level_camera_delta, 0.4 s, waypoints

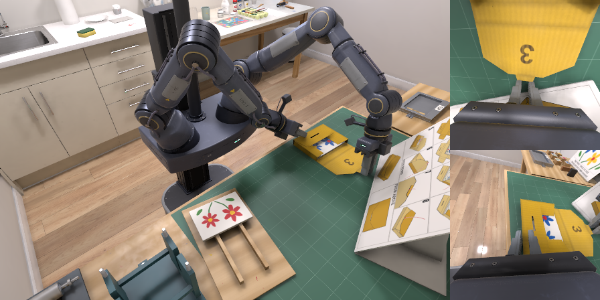R 262 604 751, 76 59 26, 52 -31 -80, 13. L 436 619 572, 1 97 -24, 85 12 51, 15. Base. Camera 637, -3 67 74, 100 4 0

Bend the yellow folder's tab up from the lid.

R498511500500500504499 L501497504494493510499 B500500500
